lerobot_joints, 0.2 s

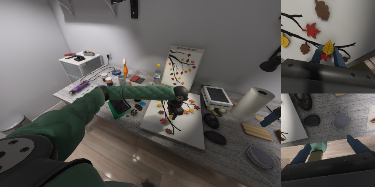R joints 125 83 -117 133 98 -93 50, 523 -425 1040, 0 0 -100, 0 -100 0, 110. L joints 62 28 -76 117 68 -101 32, 602 -29 828, 0 0 -100, -80 -60 0, 33. Torso joints 630. Base. Head 21 41. Camera 140 26 1397, 70 27 -66, 35 -93 -1
{"right_j1.pos": 125.3, "right_j2.pos": 82.8, "right_j3.pos": -117.3, "right_j4.pos": 133.0, "right_j5.pos": 97.8, "right_j6.pos": -92.8, "right_j7.pos": 49.6, "right_grip.pos": 100, "left_j1.pos": 62.3, "left_j2.pos": 27.5, "left_j3.pos": -75.9, "left_j4.pos": 117.3, "left_j5.pos": 68.1, "left_j6.pos": -101.3, "left_j7.pos": 31.6, "left_grip.pos": 30, "t1.pos": 629.8, "forward.pos": 0.0, "left.pos": 0.0, "turn_left.pos": 0.0, "pan.pos": 20.8, "tilt.pos": 40.7}

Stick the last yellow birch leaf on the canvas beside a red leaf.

{"right_j1.pos": 125.3, "right_j2.pos": 82.8, "right_j3.pos": -117.3, "right_j4.pos": 133.1, "right_j5.pos": 97.9, "right_j6.pos": -92.8, "right_j7.pos": 49.7, "right_grip.pos": 100, "left_j1.pos": 62.5, "left_j2.pos": 23.9, "left_j3.pos": -76.7, "left_j4.pos": 114.8, "left_j5.pos": 67.2, "left_j6.pos": -100.9, "left_j7.pos": 30.4, "left_grip.pos": 1, "t1.pos": 629.8, "forward.pos": 0.0, "left.pos": 0.0, "turn_left.pos": 0.0, "pan.pos": 20.7, "tilt.pos": 40.7}
